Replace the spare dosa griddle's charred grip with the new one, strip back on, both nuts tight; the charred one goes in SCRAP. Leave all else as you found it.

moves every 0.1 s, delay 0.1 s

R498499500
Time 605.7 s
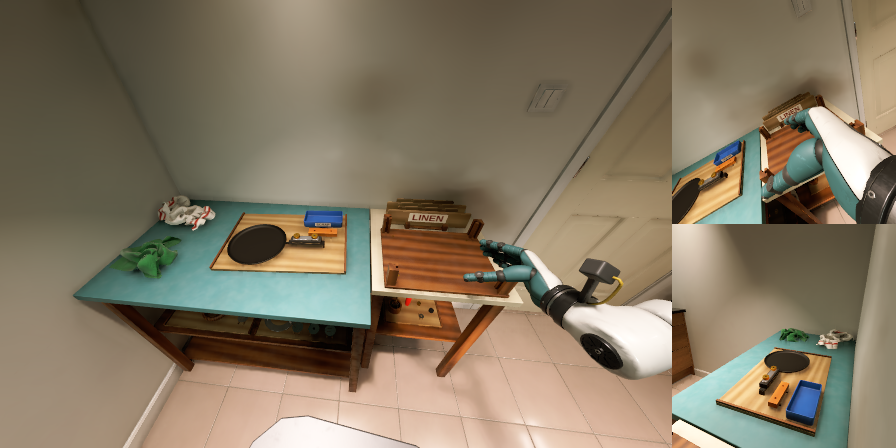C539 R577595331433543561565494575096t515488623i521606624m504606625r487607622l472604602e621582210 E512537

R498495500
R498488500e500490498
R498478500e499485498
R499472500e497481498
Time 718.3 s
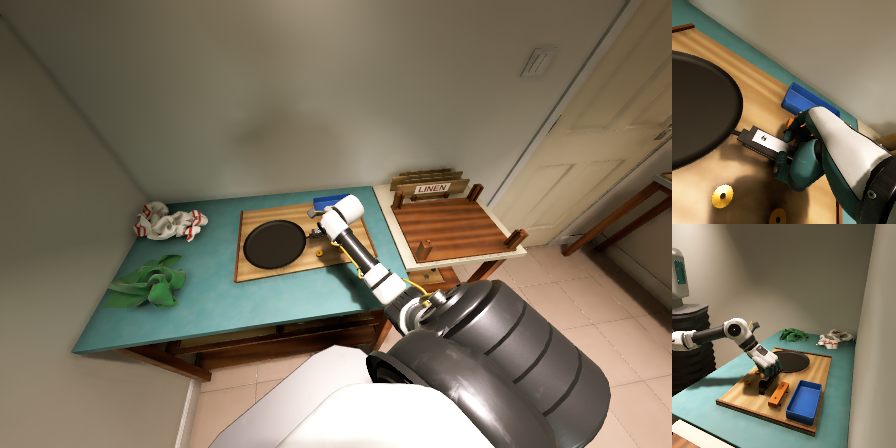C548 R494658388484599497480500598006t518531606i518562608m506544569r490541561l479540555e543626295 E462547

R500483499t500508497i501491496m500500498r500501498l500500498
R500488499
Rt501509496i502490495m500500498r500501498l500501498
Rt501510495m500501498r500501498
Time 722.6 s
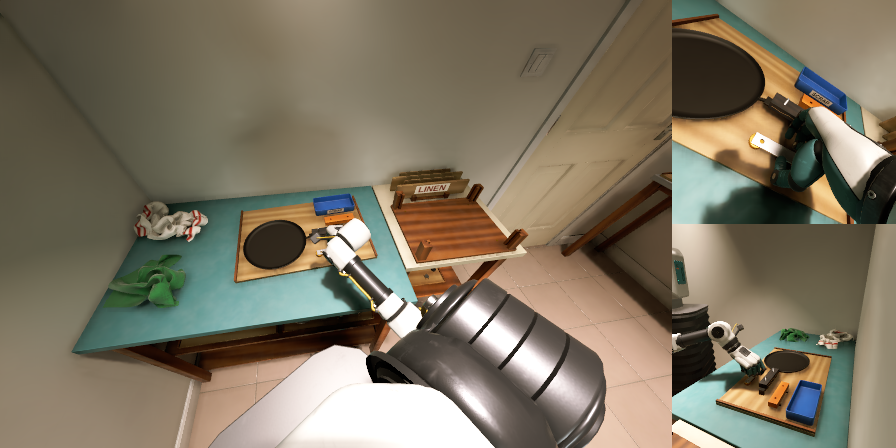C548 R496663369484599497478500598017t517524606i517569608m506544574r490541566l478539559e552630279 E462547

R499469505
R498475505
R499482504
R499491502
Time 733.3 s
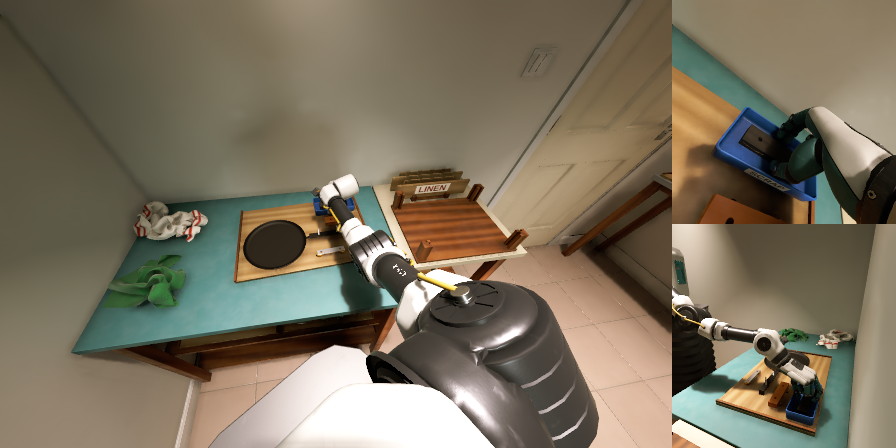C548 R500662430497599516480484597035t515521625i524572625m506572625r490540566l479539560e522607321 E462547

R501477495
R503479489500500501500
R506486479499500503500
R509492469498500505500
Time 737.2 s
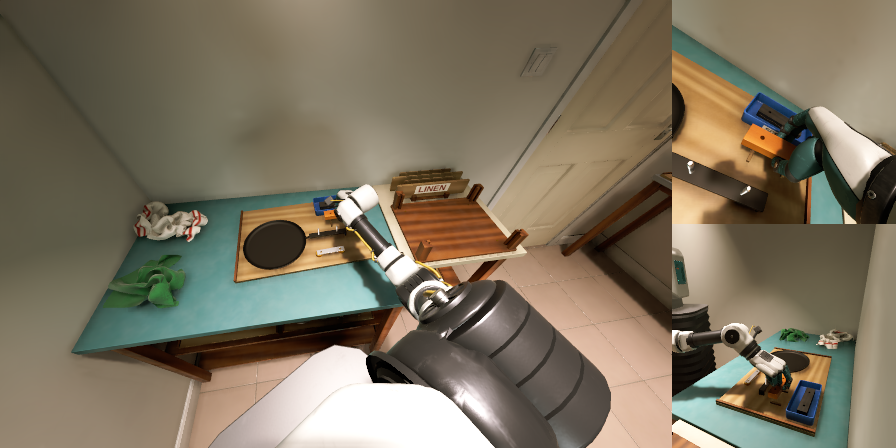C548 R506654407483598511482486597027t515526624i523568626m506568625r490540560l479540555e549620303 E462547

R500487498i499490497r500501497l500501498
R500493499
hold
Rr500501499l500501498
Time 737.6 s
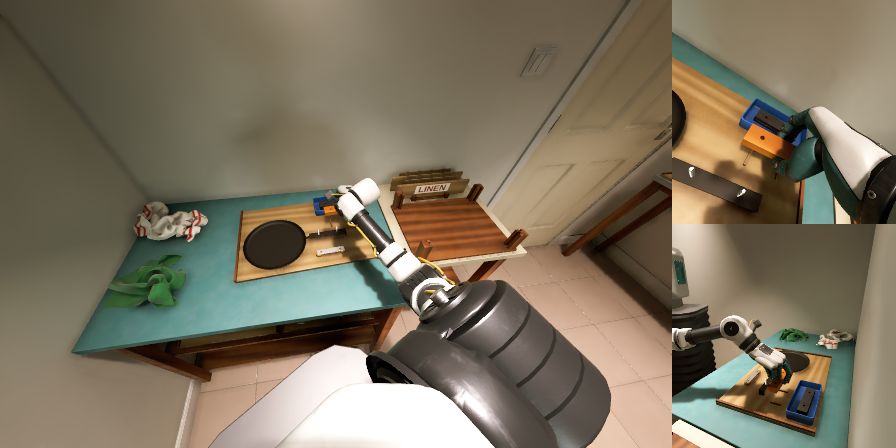C548 R506650407483598511482486597027t515526624i523568625m506568625r490541557l478541552e551619305 E462547

hold
hold
R495498492r499502499
R491498483
R484498471
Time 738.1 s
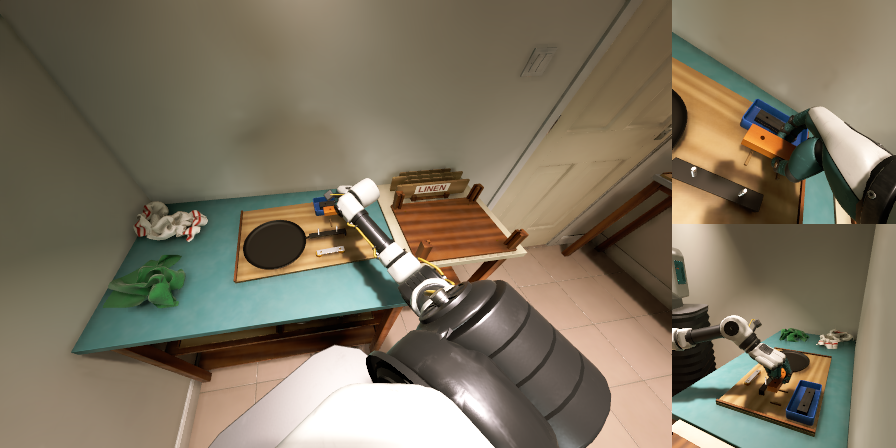C548 R504650404483598511482486597027t515526624i523568625m506568625r490543556l478542551e551620303 E462547

R480498464
R478498461
R480499465
R485502475
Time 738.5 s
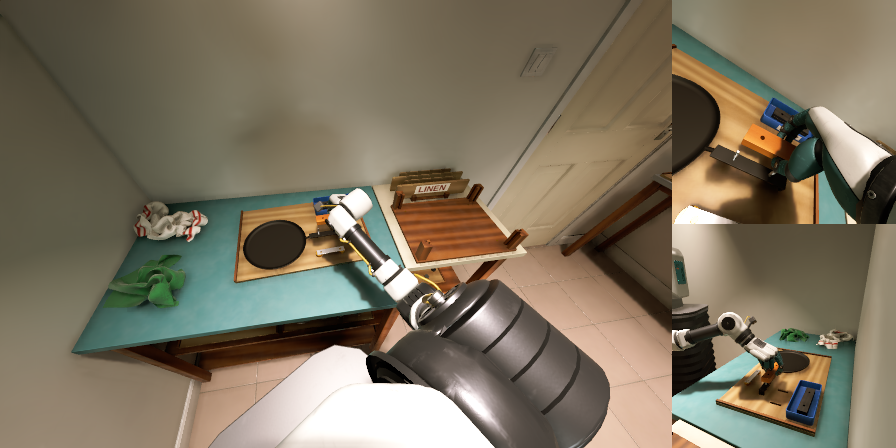C548 R498650393483598511482486597027t515526624i523568625m506568625r490543556l478542551e550624296 E462547

R491506485
R496505493
hold
hold
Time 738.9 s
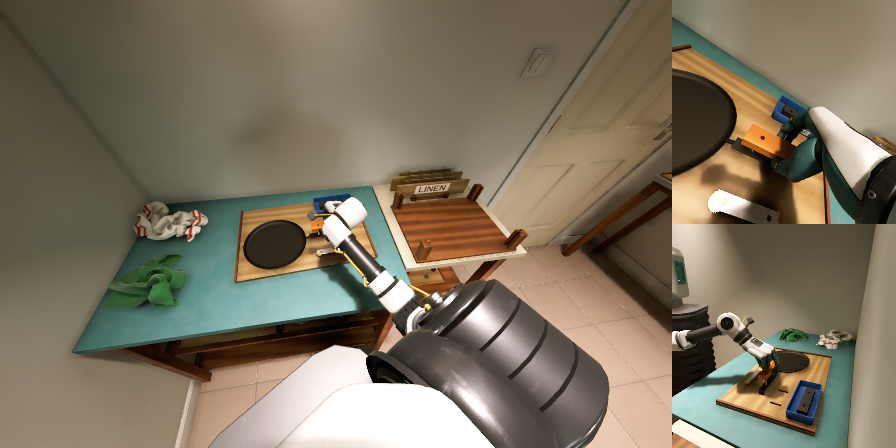C548 R495652387483598511482486597027t515526624i523568625m506568625r490543556l478542551e547628291 E462547

hold
hold
hold
R499498500
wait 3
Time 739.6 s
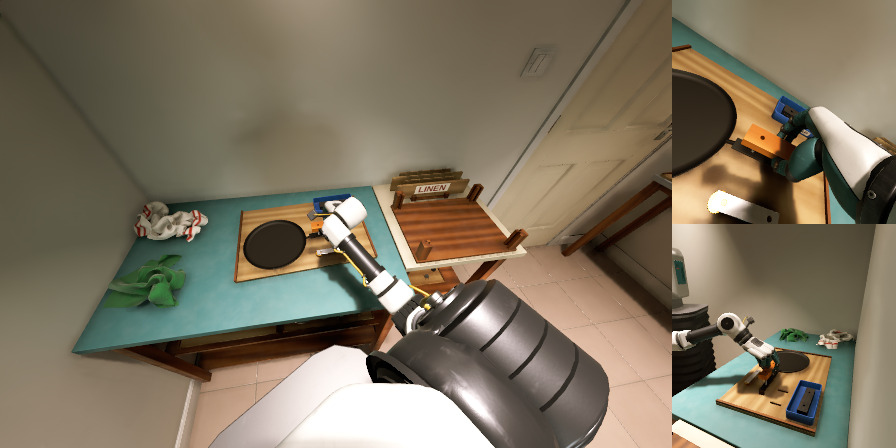C548 R494652388483598511482486597027t515526624i523568625m506568625r490543556l478542551e546628291 E462547

R499501499
R500503499
R500504499
R500503499
R499502499
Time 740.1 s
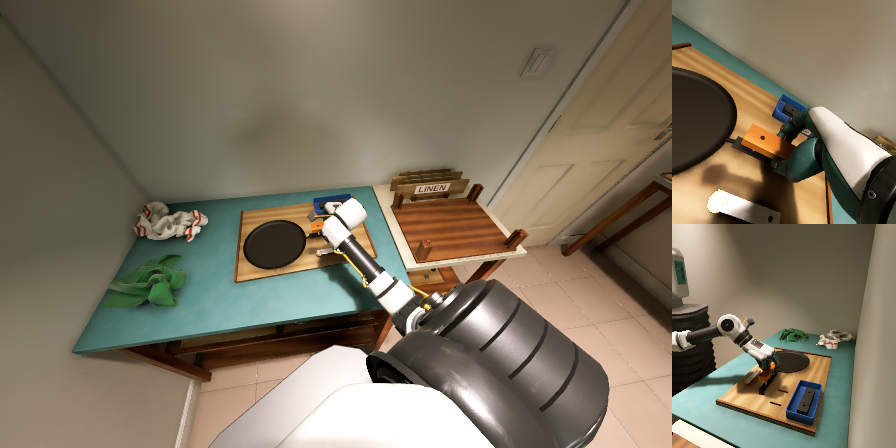C548 R494654388483598511482486597027t515526624i523568625m506568625r490543556l478542551e546628291 E462547

hold
hold
hold
R500502499
R500506499
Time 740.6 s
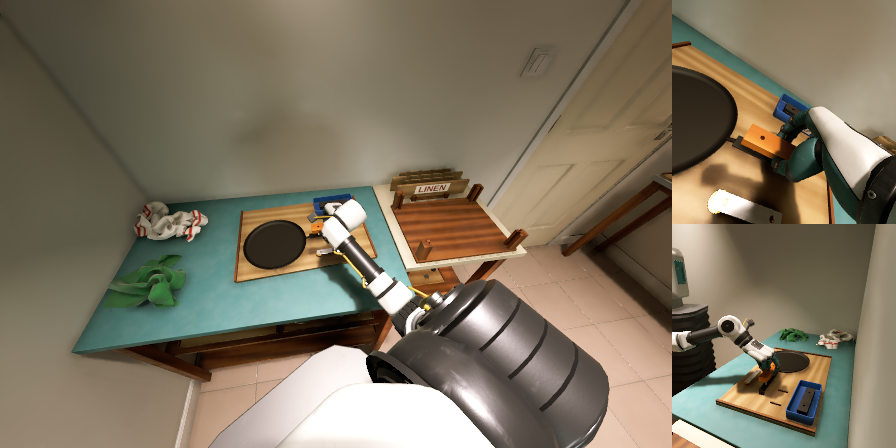C548 R494654388483598511482486597027t515526624i523568625m506568625r490543556l478542551e546628290 E462547

R500510499
R499511499
R499510499
R499508499t501516496i499492498m500493498
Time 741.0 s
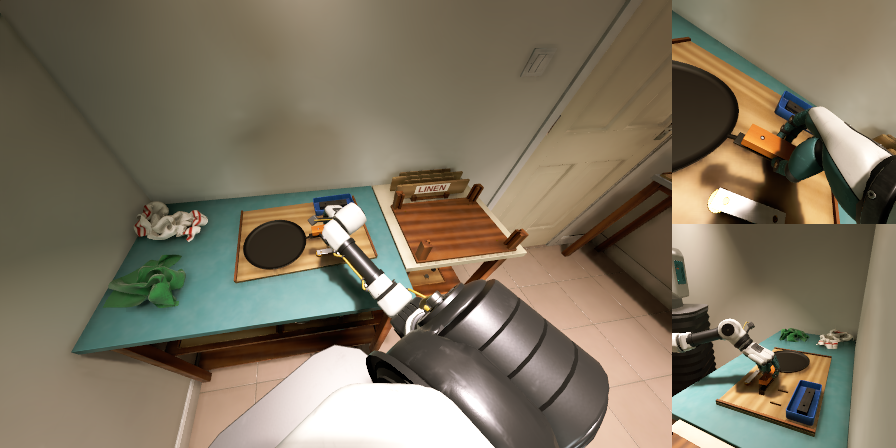C548 R494659388483598511482486597027t515526624i523568625m506568625r490543556l478542551e545629289 E462547

R500504499t500505499i500497499m500498499
Rt500499500i500501500m500501500
Rt500497500i500503500m500503500
Rt500496500i500505500m500504500
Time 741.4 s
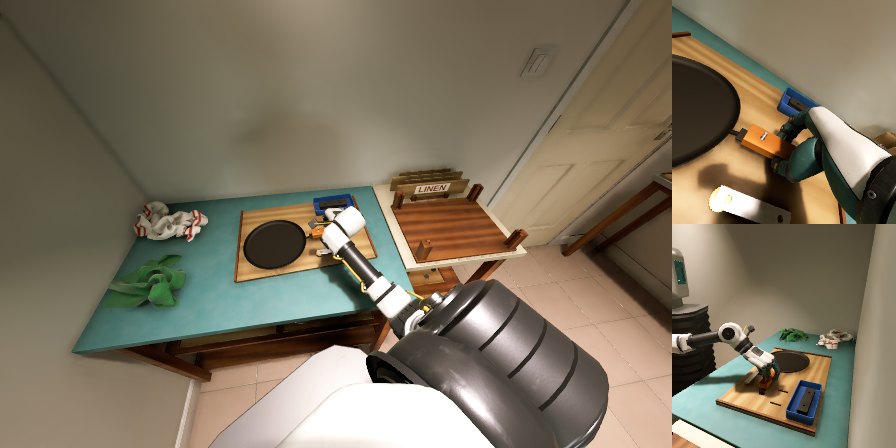C548 R494661388483598511482486597030t515524624i524569625m507569625r490543556l478542551e545629288 E462547

hold
Rt500497500i500502500r500499502l500499501
Rr500498504l500498504
Rr501497505l501497504
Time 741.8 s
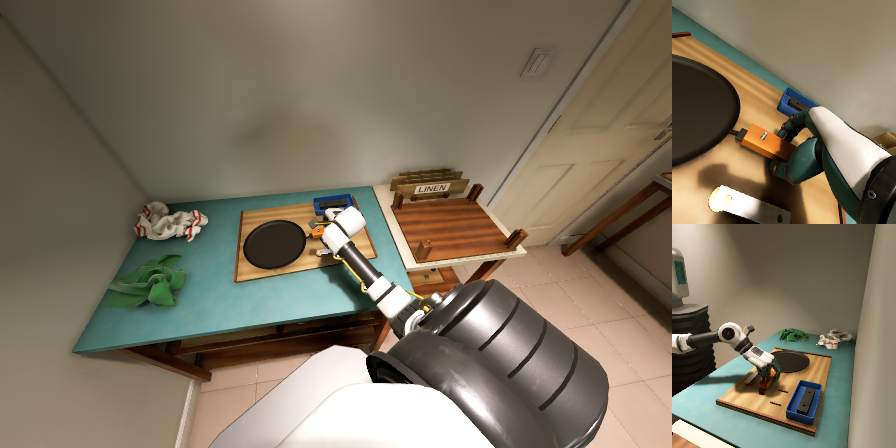C548 R494661388483598511482486597037t515521624i524573625m507573625r490542557l478541551e545629288 E462547

Rr500499506l501499505
hold
Rr500500504l500500502
Rl500500502
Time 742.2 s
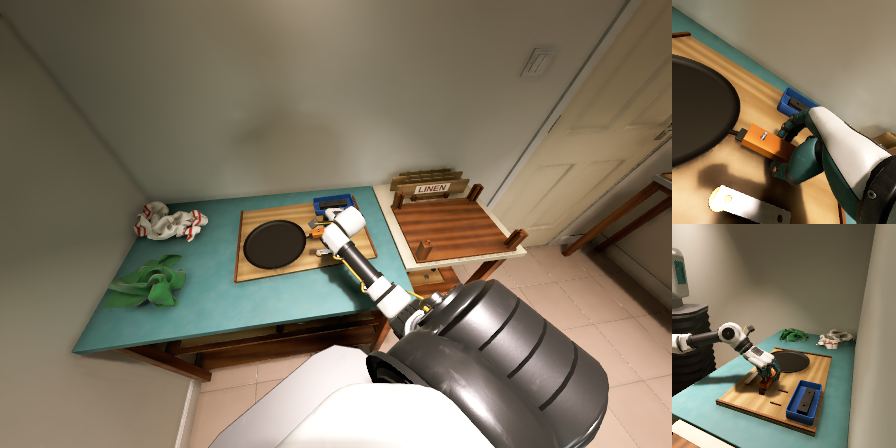C548 R494661388483598511482486597038t515520624i524573625m507573625r490541563l478540557e545629288 E462547

Rr500500502
R499495499l501500502
R499488499r500500501
R500480498500500499500t500503500i500499500m500499500
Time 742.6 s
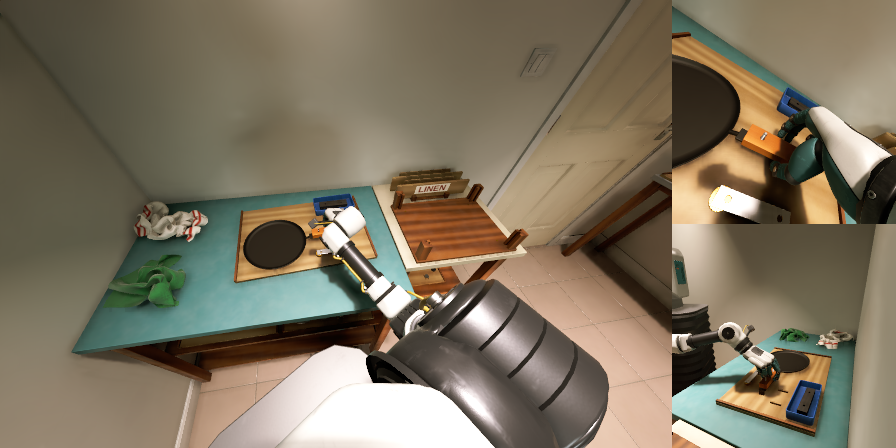C548 R494659388483598511482486597038t515520624i524573625m507573625r490541566l479539559e545629289 E462547

R500475494499500498500t501510498i500496499m500496499r500500499l500500499
R501477487498500497500t500504500i500499500m500498500r500499500l500500501
R501484477496499494500t501510498i500495499m500495499r500500498l500500499
R503492468495499492500t500496501i500500501m500501501r500500501l500500501
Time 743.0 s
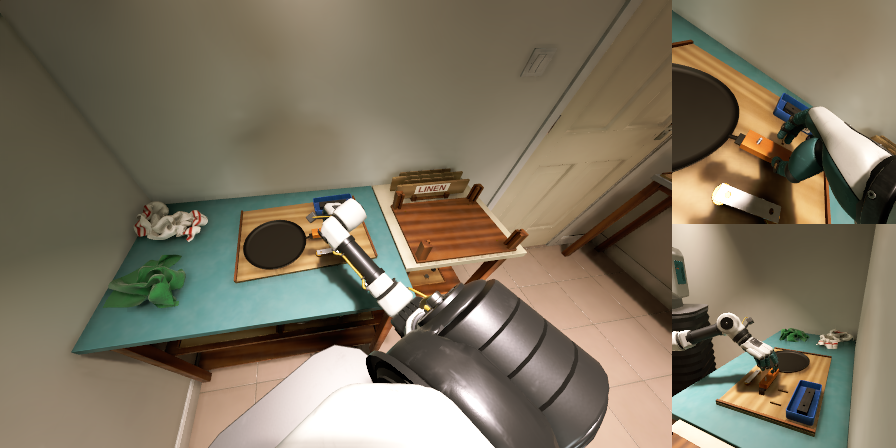C548 R495652383487599509481489598028t515527624i524571625m507570625r490540565l479539559e546628289 E462547

R503497462494498490500
R503503465495499491500
R502511472495499492500
R501516482
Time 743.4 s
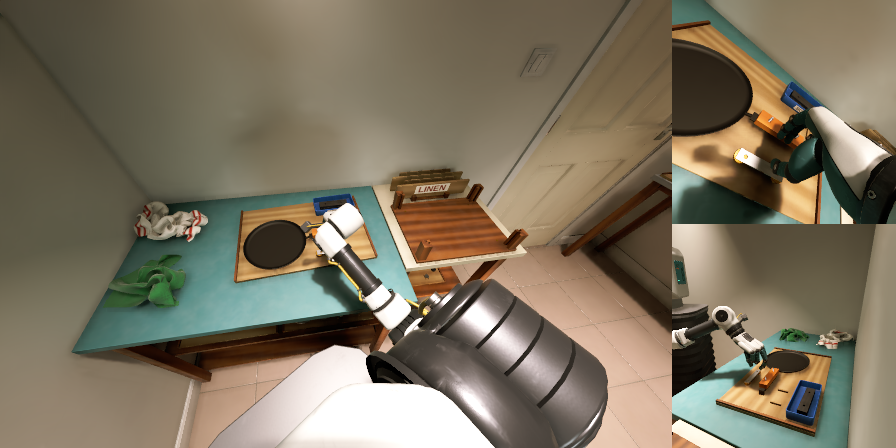C548 R497653371498600502479498598033t515523624i524571626m507571625r490540566l478539560e543632282 E462547

R501517491
R500512497500500499500
hold
hold
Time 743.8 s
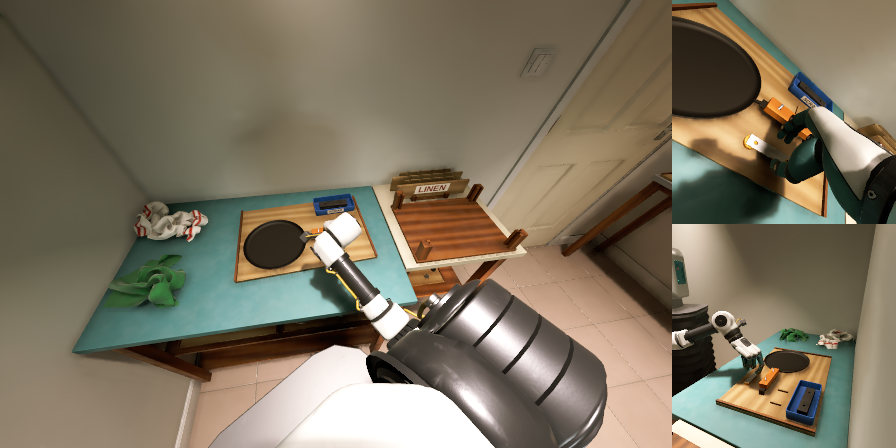C548 R497658368500600501479500598033t515523624i524571626m507571625r490540566l478539560e542632279 E462547

hold
R499499499
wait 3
R499499499
hold
hold
R499506500
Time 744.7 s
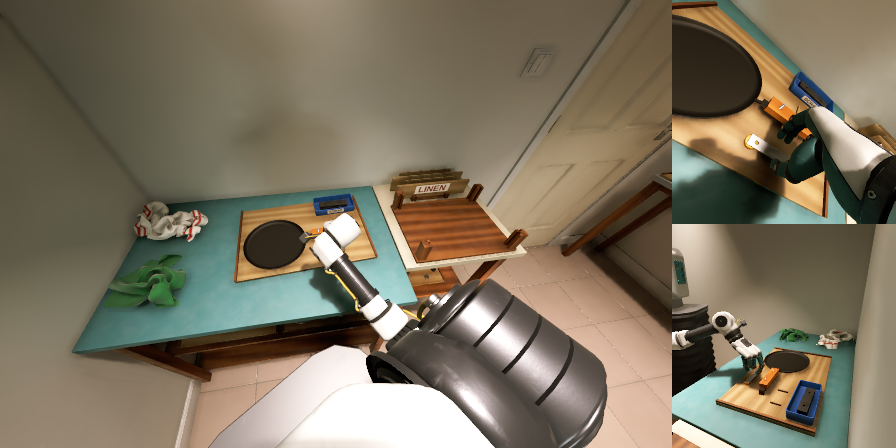C548 R497658368500600501479500598033t515523624i524571626m507571625r490540566l478539560e542633278 E462547

R500513500
R500517499
R500514499
R499507499500500500500
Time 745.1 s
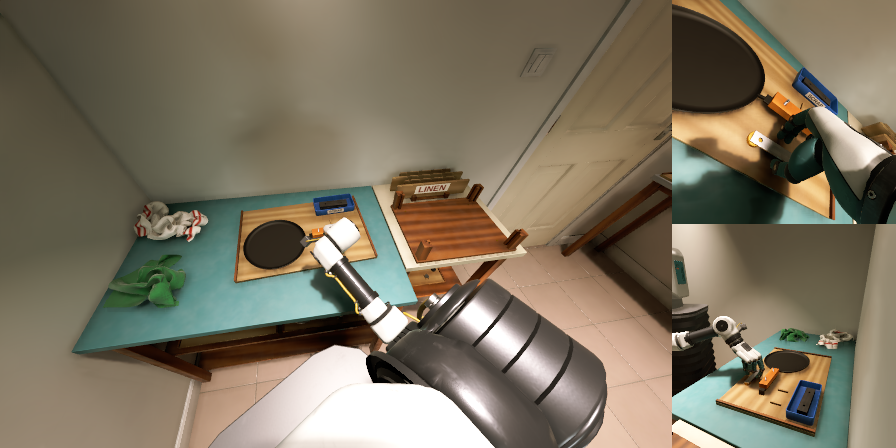C548 R497664368500600500479500598033t515523624i524571626m507571625r490540566l478539560e542633277 E462547

hold
R499499500
Rt500511500i500489500m500488500
Rt500504499i500497499m500498499r500500499
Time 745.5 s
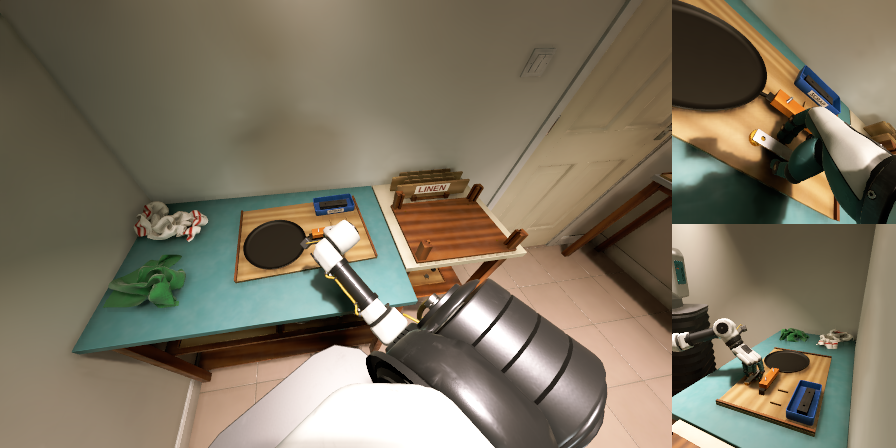C548 R497665368500600500479500598029t515525624i524569626m507569626r490540566l478539560e542633277 E462547

Rt500504500i500495500m500496500r500500499
Rt500504500i500495500m500495500r499500500
Rt500502500i500496500m500495500r500500501
Rt500504500i500495500m500495500
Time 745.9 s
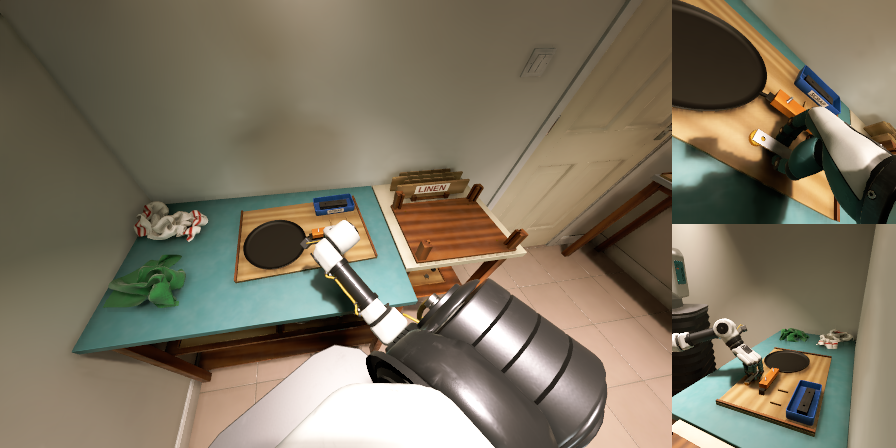C548 R497665369500600500479500598018t515530625i524562626m507562626r490540566l478539560e542633277 E462547

Rt500504499i500497499m499499499r501500500
Rt501510497i499495498m499497498r500500497l501500498
Rt501515495i499493497m499494497
Rr500500497l501500497
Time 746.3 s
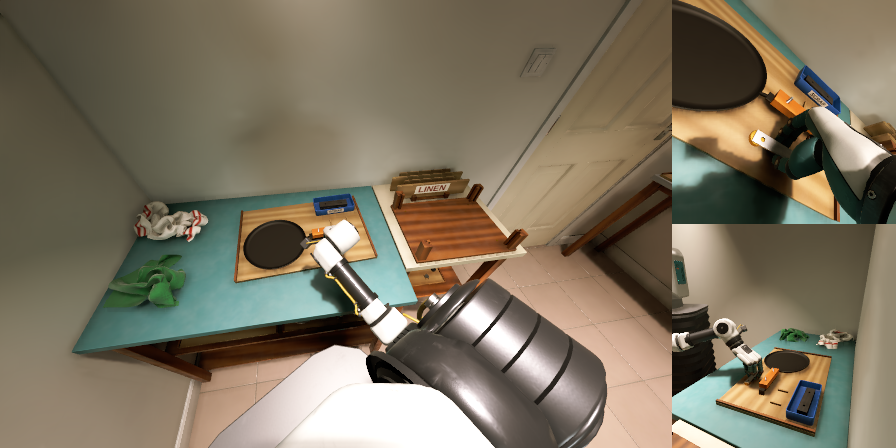C548 R497665368500600500479500598016t515531624i524562625m506562625r490540564l479539558e542633277 E462547

R500494499i499492498m500493498r500500497l501500497
R499487499r500500497
R499479499m500493497r500500497l500500498
R499471499r500500497l500500498
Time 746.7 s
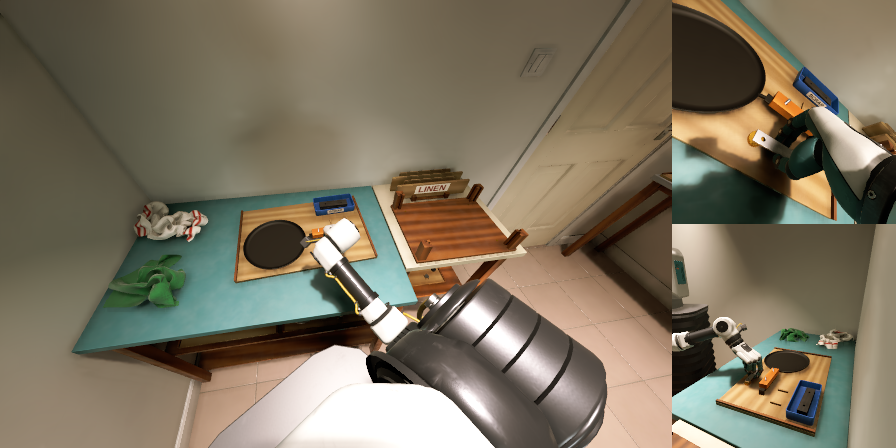C548 R497663368500600500479500598015t515531624i524561626m506562626r490540561l479539555e542633277 E462547

R500470500
R499474499r500501497l500501498
R499484499
R499491499
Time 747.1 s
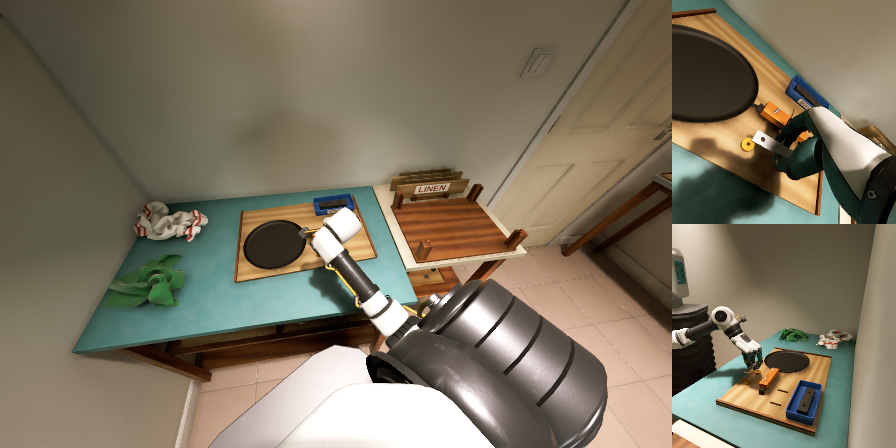C548 R497653368500600500479500598015t515531624i524561626m506561625r491541558l479540553e542632281 E462547

Rt502514496r499501499l500501499
hold
hold
R499499507m500494498r500501499l500501499
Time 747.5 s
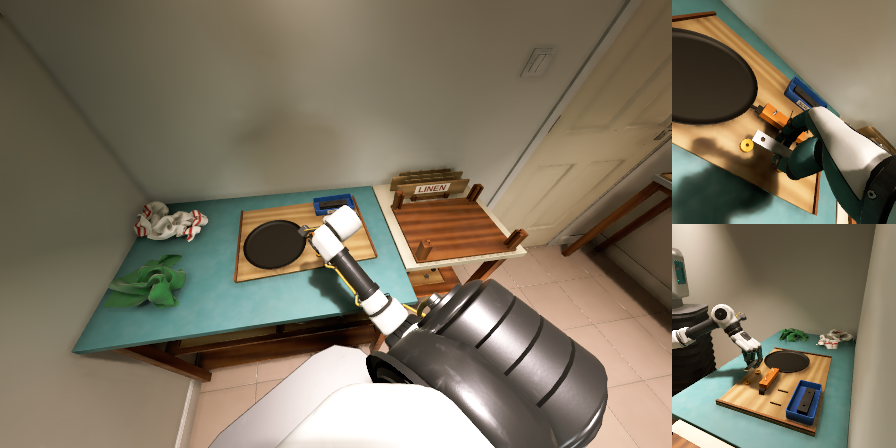C548 R497652368500600500479500598015t515531624i524561626m506561625r490541557l478541552e542632281 E462547

R497499516500501500500
R495498528500502500500
R493498536500503500500
R493498538500503500500
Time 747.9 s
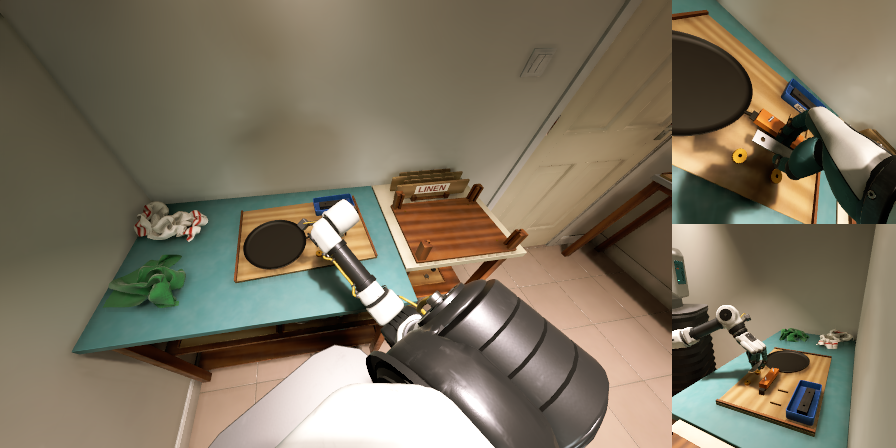C548 R495652378500600500481500598015t515531624i524561626m507562625r490542556l478542551e539630289 E462547

R493499534500503500500
R495503523
R498506511501502500500
R500505502501501500500
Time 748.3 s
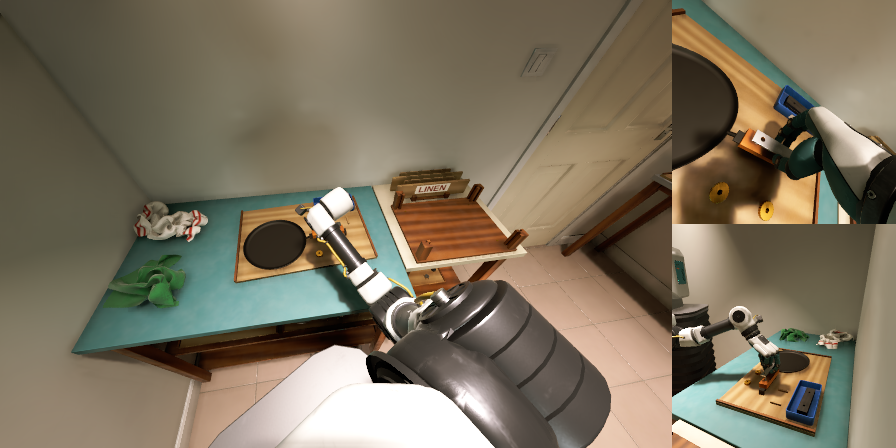C548 R494654388500600499484501599015t515531624i524561626m507562625r490542556l478542551e534627295 E462547

R500501499
hold
hold
R499501499
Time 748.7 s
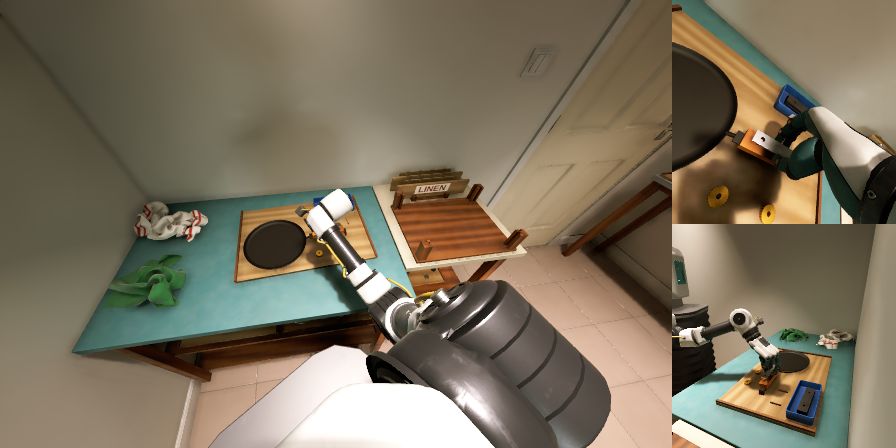C548 R494654388500600500484500599015t515531624i524561626m507562625r490542556l478542551e534627295 E462547

R500503499
R500505499
R500505499
hold
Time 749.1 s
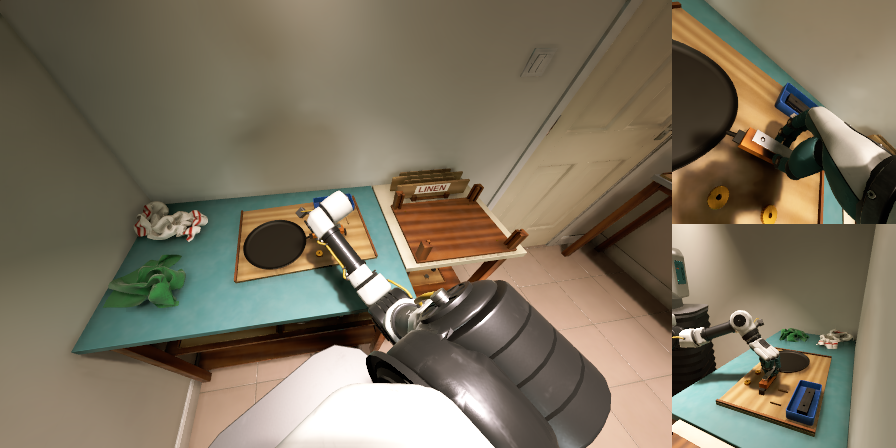C548 R494656388500600500484500599015t515531624i524561626m507562625r490542556l478542551e534627295 E462547

R500501499
hold
hold
Rt501507498i499496499m500497499
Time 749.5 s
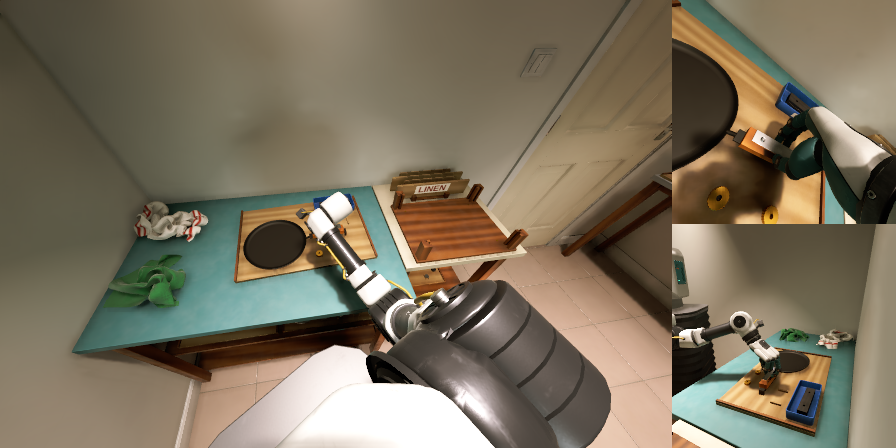C548 R494657388500600500484500599015t515531624i524561626m507561625r490542556l478542551e534627295 E462547

Rt500501500i500501500m500500501
Rt500498500i500502500m500502500
Rt500496500i500504500m500505500
Rt500494500i500508500m500508500r500499502l500499501
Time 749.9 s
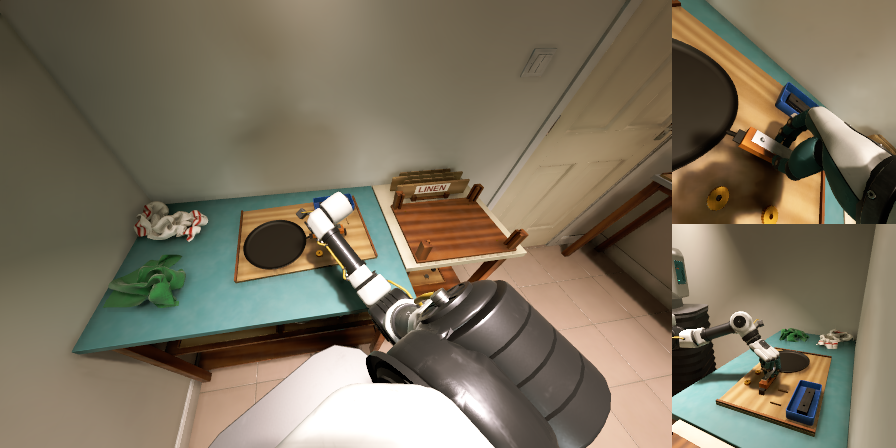C548 R494657388500600500484500599019t515529624i524562626m507562625r490542556l478542551e534627295 E462547

Ri500506500m500508501r500497503l500500503
Rt500498500m499508501r500499506l500499503
R499499499m499503501r500499504l501498506
Rt500501500m500499500r500500503
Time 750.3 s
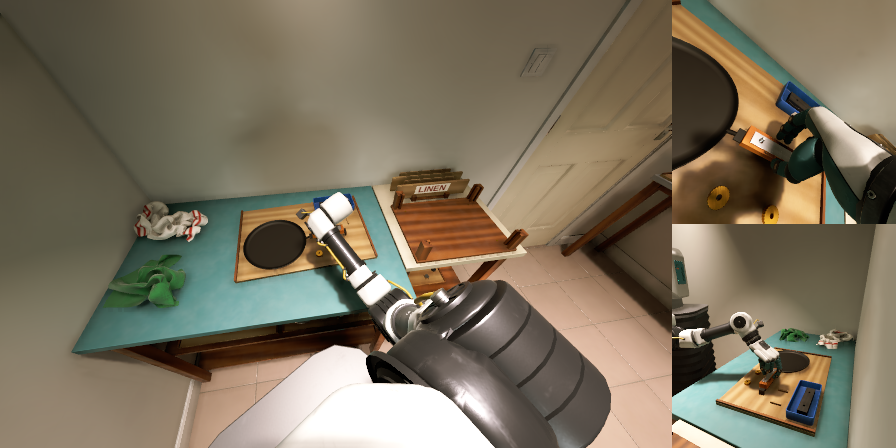C548 R494657388500600500484500599031t515524624i524569626m506571625r490540561l478541554e534627294 E462547

Rr500500502l500500503
Rr500500502l500500502
Rr500500502
Rr500500502
Rr500500502
hold
R500497499
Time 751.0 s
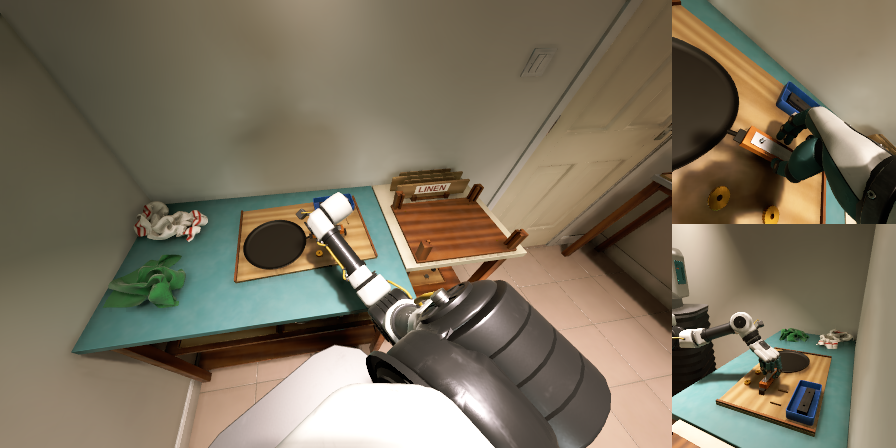C548 R494657388500600500484500599029t515525624i524569626m507569625r490540565l478539559e534628294 E462547

hold
hold
hold
R500495498500497500500
R500492498500494500500
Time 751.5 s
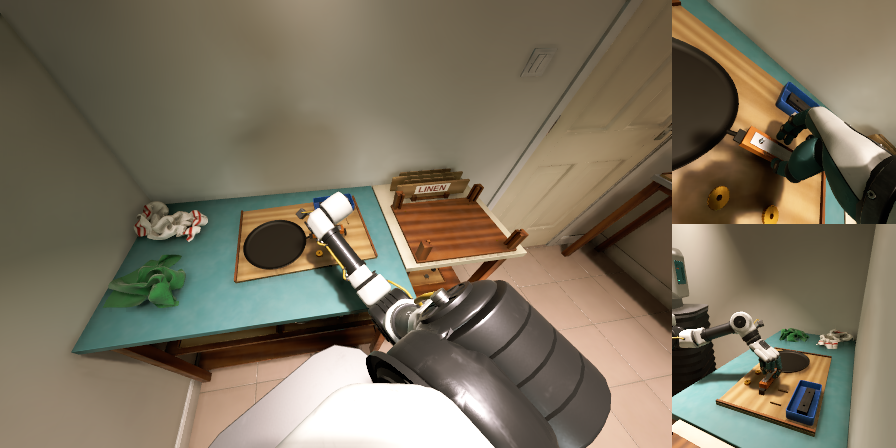C548 R494657388500600500484500599029t515525624i524569626m507569625r490540566l478539559e534627295 E462547

R500488498500490500500
R499486498500487500500t500496500i500504500m500503500
R498486494500484500500
R497489488500482500500t500497500
